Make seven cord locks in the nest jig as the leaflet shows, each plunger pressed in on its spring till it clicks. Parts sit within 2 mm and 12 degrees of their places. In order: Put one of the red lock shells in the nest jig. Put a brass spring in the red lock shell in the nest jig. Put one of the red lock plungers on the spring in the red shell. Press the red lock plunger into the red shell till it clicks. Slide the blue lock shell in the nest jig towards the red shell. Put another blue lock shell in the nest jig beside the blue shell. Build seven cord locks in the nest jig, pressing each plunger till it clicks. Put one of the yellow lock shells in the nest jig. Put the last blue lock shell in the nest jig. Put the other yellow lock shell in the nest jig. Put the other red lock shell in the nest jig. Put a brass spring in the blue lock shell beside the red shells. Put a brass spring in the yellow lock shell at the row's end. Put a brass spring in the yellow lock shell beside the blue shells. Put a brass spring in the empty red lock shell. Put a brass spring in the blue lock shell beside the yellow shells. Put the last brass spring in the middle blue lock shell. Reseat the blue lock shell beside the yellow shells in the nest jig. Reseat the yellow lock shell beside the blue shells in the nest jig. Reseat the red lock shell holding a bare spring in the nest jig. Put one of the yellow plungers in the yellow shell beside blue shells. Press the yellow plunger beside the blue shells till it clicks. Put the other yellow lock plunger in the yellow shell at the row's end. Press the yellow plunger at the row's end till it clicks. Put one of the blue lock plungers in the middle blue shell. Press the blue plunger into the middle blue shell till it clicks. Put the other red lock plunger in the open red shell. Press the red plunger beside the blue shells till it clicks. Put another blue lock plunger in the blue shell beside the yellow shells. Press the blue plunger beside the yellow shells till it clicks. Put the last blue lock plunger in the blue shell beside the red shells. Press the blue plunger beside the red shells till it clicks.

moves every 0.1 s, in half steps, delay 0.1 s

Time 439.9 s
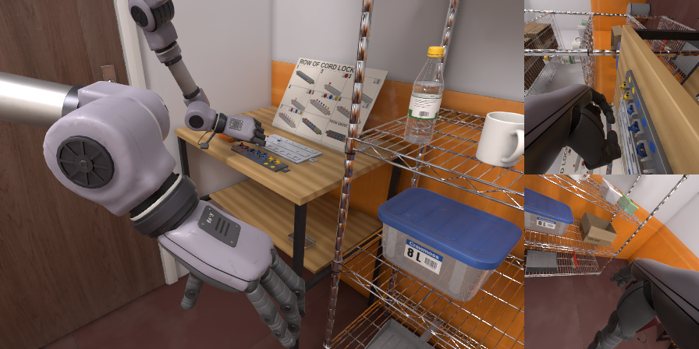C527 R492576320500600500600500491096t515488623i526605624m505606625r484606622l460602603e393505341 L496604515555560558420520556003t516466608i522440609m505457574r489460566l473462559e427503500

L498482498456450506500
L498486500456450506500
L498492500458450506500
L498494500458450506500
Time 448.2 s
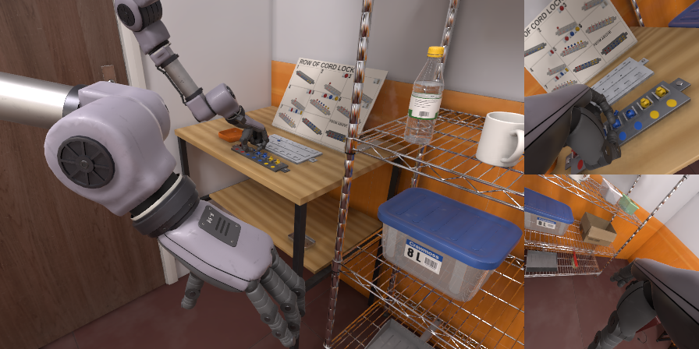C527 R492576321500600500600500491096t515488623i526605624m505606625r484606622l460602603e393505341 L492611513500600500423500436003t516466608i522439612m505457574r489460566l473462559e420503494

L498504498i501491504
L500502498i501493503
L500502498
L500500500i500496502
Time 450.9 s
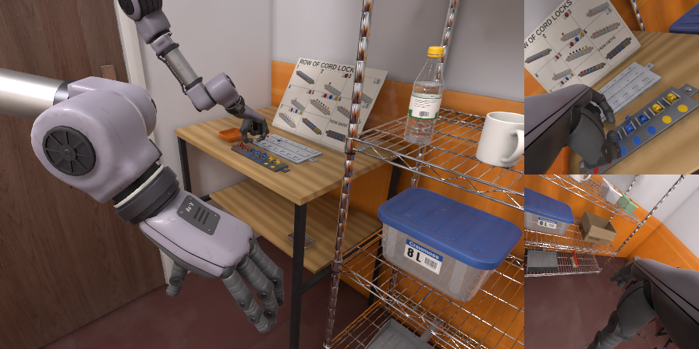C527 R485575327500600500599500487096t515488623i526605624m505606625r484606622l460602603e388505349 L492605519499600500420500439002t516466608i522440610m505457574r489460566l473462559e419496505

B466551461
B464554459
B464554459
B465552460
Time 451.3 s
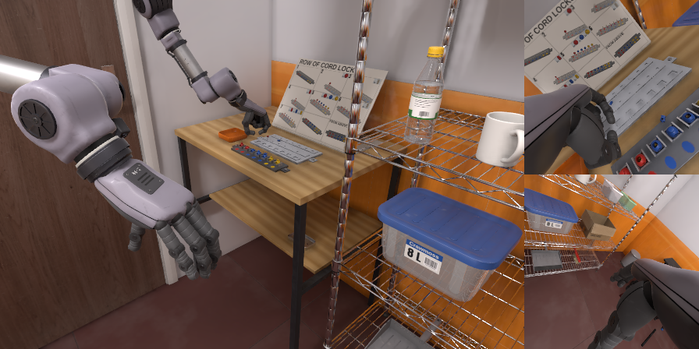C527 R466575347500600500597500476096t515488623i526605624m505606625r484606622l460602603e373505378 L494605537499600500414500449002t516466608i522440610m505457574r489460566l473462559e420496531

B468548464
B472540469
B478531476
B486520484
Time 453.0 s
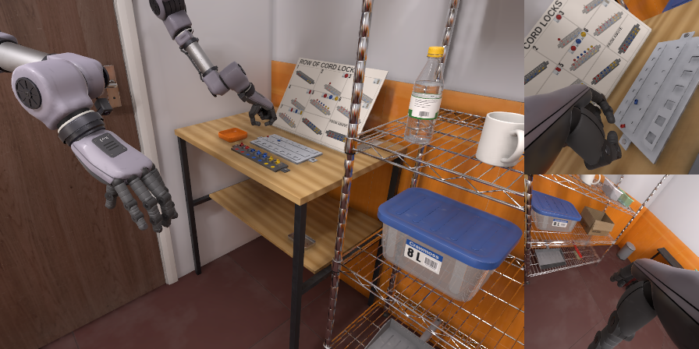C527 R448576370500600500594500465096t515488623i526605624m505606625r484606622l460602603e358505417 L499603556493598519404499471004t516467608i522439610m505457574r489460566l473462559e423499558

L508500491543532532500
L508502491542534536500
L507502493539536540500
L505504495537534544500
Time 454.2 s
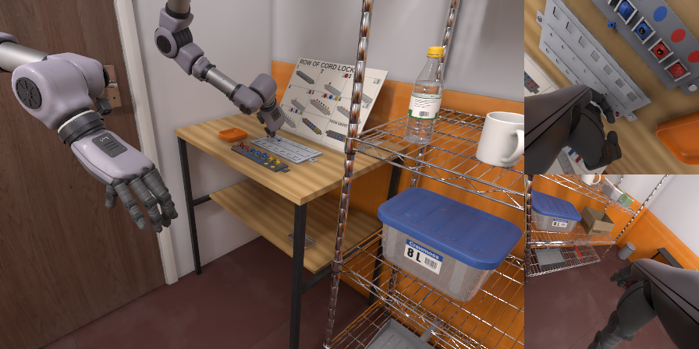C527 R448575370500600500594500465096t515488623i526605624m505606625r484606622l460602603e358505417 L501603555474540588445419520004t516467608i522439610m505457574r489460566l473462559e433526532

L500502500500538555500
L502502498496538552500
L500502498492538553500
L500502500488538553500
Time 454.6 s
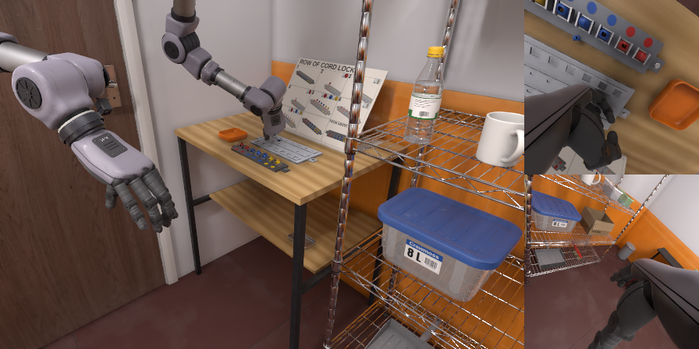C527 R448576370500600500594500465096t515488623i526605624m505606625r484606622l460602603e358505417 L501603555484533593481407530004t516467608i522439610m505457574r489460566l473462559e438529530

L500502500484540552500
L500502502481540549500
L500500502479540547500
L502500502477540547500
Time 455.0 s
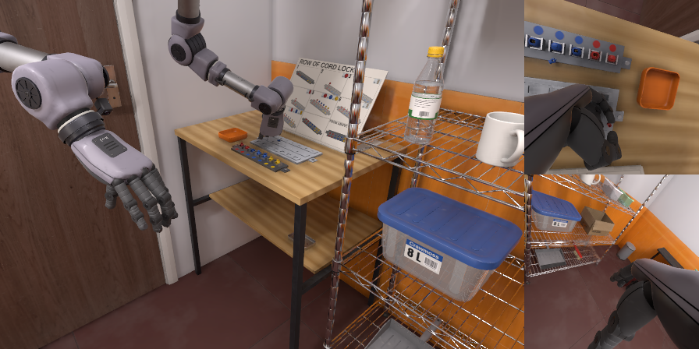C527 R448576370500600500594500465096t515488623i526605624m505606625r484606622l460602603e358505417 L502604555497539592526411539004t516467608i522439610m505457574r489460566l473462559e442530530

L502500502473540546500
L502500502469540543500
L501500504468542541500
L501502504468542539500
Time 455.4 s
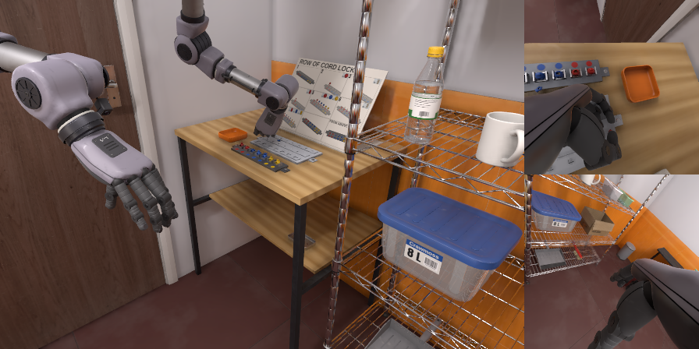C527 R448576370500600500594500465096t515488623i526605624m505606625r484606622l460602603e358505417 L502604555509559580567437540004t516467608i522439610m505457574r489460566l473462559e447529535

L501504504465540536500
L503504505463540536500
L503504507461542535500
L503506507459540533500
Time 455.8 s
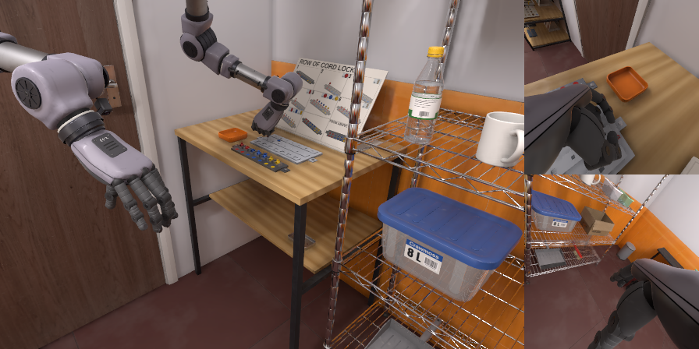C527 R448576370500600500594500465096t515488623i526605624m505606625r484606622l460602603e358505417 L503606555512577562588463530004t516467608i522439610m505457574r489460566l473462559e450527539

L503508507460536527500
L505510507465534524500
L503514505472526517500
L502514500479518512500
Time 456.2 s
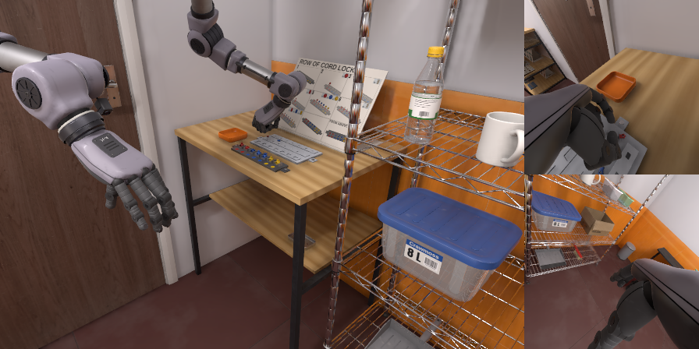C527 R448576370500600500594500465096t515488623i526605624m505606625r484606622l460602603e358505417 L503608555507593536599488511004t516467608i522439610m505457574r489460566l473462559e455525544

L500512500489510506500
L502508500495504503500
hold
hold
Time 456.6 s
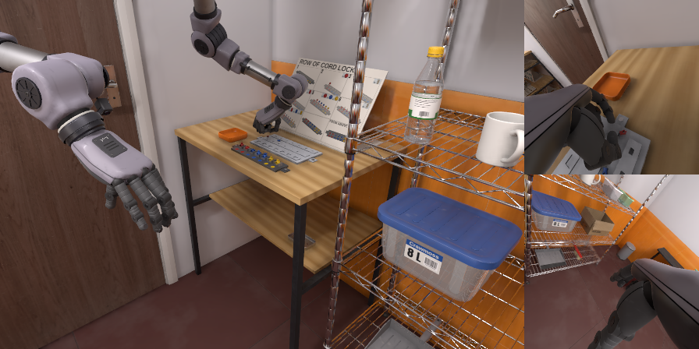C527 R448576370500600500594500465096t515488623i526605624m505606625r484606622l460602603e358505417 L503611555504597526600495503004t516467608i522439610m505457574r489460566l473462559e457525543

hold
L499508508498504500500
L499516514498506500500
L499518514
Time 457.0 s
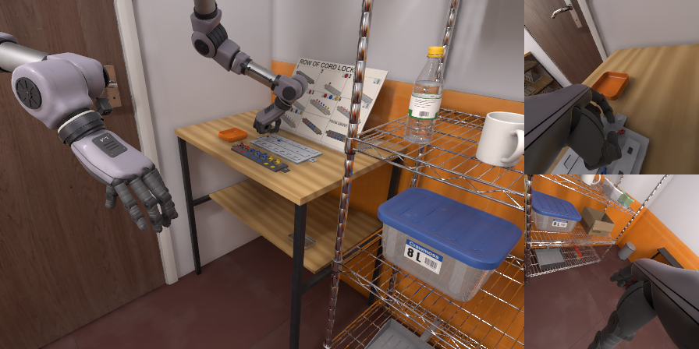C527 R448576370500600500594500465096t515488623i526605624m505606625r484606622l460602603e358505417 L503612556504597525600495501004t516467608i522439610m505457574r489460566l473462559e458525543

L501518506
L500516502
L500512502
L500508502
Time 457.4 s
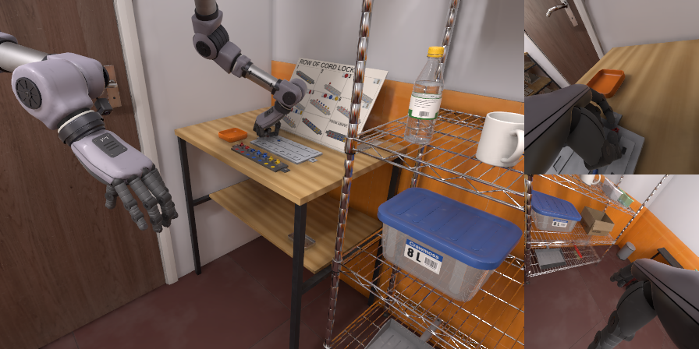C527 R448575370500600500594500465096t515488623i526605624m505606625r484606622l460602603e358505417 L503615557504597525600495501004t516467608i522439610m505457574r489460566l473462559e459527541

L500506500
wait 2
Lt500498500i500502500
Lt500495500i500505500
L500500500
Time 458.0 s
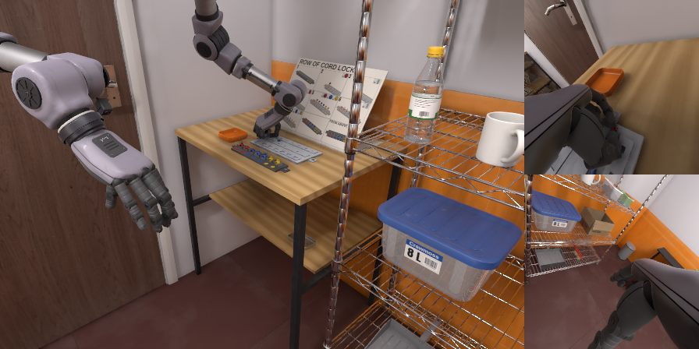C527 R448576370500600500594500465096t515488623i526605624m505606625r484606622l460602603e358505417 L503616557505597525600495500003t516466608i522440610m505457574r489460566l473462559e459527540

Lt500496500i500505500
Lt500497500i500505500
Li500505500
Lt500500499i500502498
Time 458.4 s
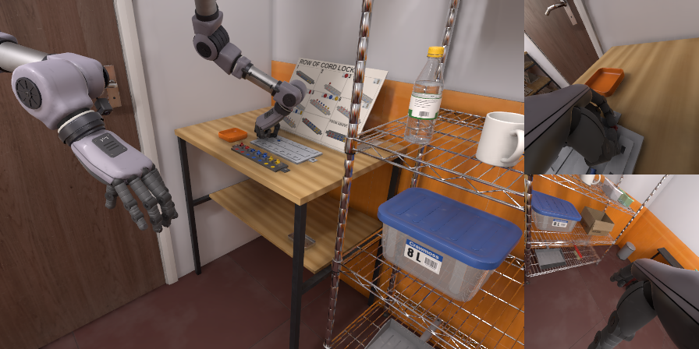C527 R448576370500600500594500465096t515488623i526605624m505606625r484606622l460602603e358505417 L503616557505597525600495500000t516462608i522445610m505457574r489460566l473462559e459527540

Lt501498498i500503497m500500497r500500497l500500498
Li500502497
Lt501495498i500504499m500500497r500500497l500500497
Lm500500497r500500497
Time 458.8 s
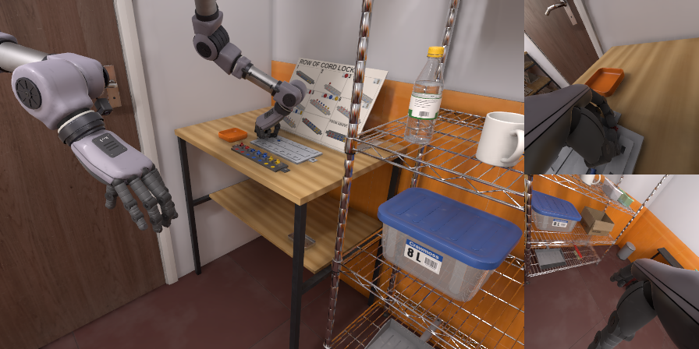C527 R448576370500600500594500465096t515488623i526605624m505606625r484606622l460602603e358505417 L503616557505597525600495500000t516463608i521446609m505457572r489460564l473462558e459527540

Lm500500497l500500498
Lm500500497r500499498l500499498
L500498500
L500488500m500499498r500499498
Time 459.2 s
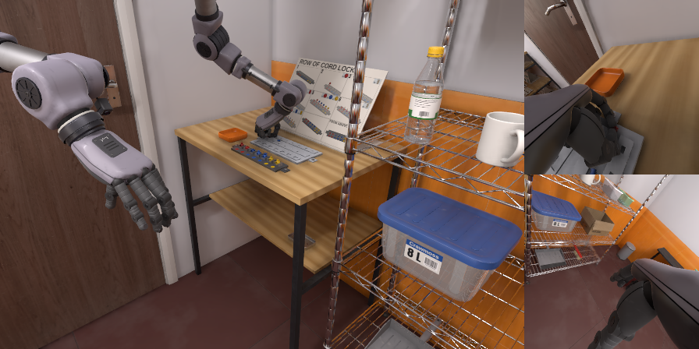C527 R448576370500600500594500465096t515488623i526605624m505606625r484606622l460602603e358505417 L503616557505597525600495501000t516463609i521446610m505457568r489460561l473462555e459527540

L494476499500498500500
L474468489500494500500
L450468474500490500500
L424478461500484500500
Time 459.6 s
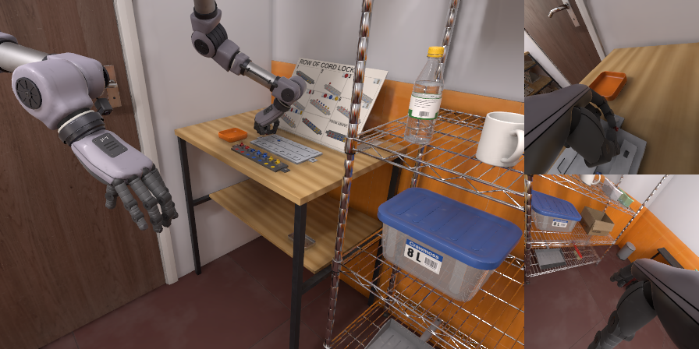C527 R448576370500600500594500465096t515488623i526605624m505606625r484606622l460602603e358505417 L501612557504597525600495502000t515463608i521446610m505456566r488459559l473461554e456525544

L409486452500480500500
L402496449500478500500
L400502447500476500500
L400508447500476502500
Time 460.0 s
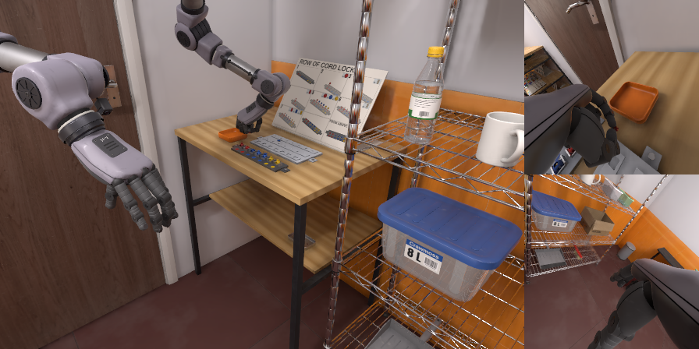C527 R448576370500600500594500465096t515488623i526605624m505606625r484606622l460602603e358505417 L484608548502596526599494515000t515463608i521446610m505456566r488459559l473461554e442520547

L404514449500478502500
L420522459498482500500
L435526467498486500500
L459528480500490500500
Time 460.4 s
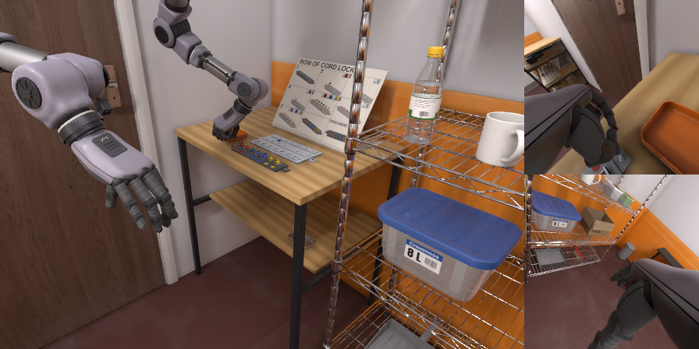C527 R448575370500600500594500465096t515488623i526605624m505606625r484606622l460602603e358505417 L464611537497597526595495530000t515463608i521446610m505456566r488459559l473461554e427518542

L476528487
L491522494
L498516498
L502510500
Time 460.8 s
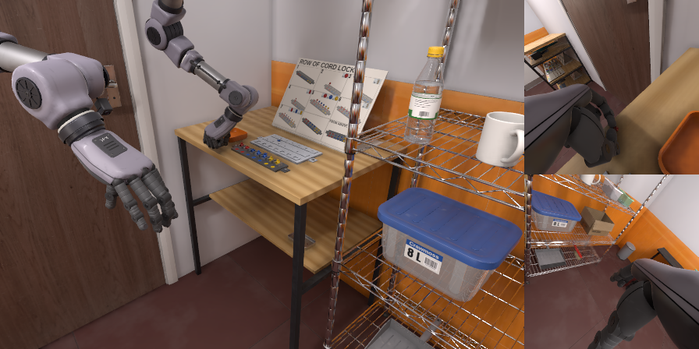C527 R448575370500600500594500465096t515488623i526605624m505606625r484606622l460602603e358505417 L458617534496596526594495534000t515463608i521446610m505456566r488459559l473461554e424519536

L500506500t501497499i500503498l500500499
L500502500t500499500i500501500
L500502500t500501500i500499500l500500501
Ll500500501
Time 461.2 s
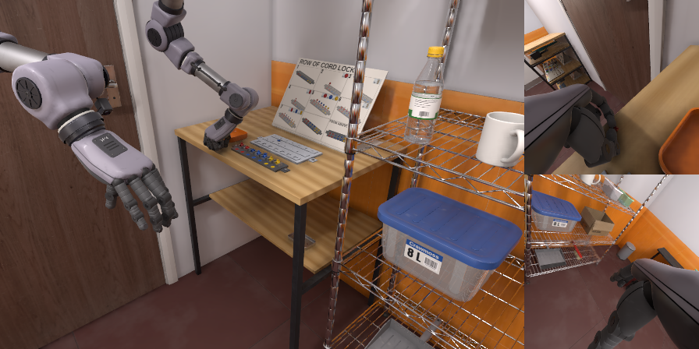C527 R448576370500600500594500465096t515488623i526605624m505606625r484606622l460602603e358505417 L458618534496596526594495534000t515463609i521446610m505456566r488459559l473461554e424520535

Lt500501500i500498500
Lt500502500i500498500
Lt500504500i500496500
Lt500504500i500494500m500500502r500501502l500500501
